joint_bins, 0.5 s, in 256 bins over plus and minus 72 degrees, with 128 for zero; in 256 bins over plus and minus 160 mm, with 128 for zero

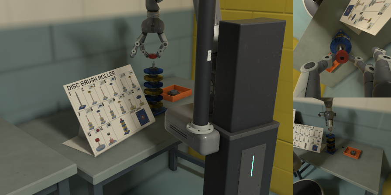R joints -16 9 -18 99 -22 86 -84, 546 2 306, 1 0 -100, 54 84 1, 33, tips 0 -30 176, 30 97 176, 0 27 178, -30 95 176. Torso joints 638. Base. Camera -873 792 651, 83 -44 -34, -47 -88 0

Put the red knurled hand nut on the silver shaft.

128 127 128 130 128 127 128 30 128 128 128 128 128 128 128 128 128 128 128 128 128 128 128 128
